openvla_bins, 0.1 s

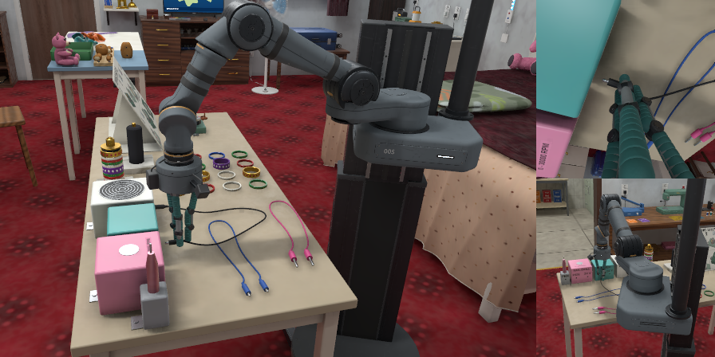R -205 140 1092, -5 91 42, 9 -41 91, 14. Base. Camera 652, 5 -90 -43

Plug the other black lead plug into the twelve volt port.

127 128 127 128 129 128 0 128 128 128
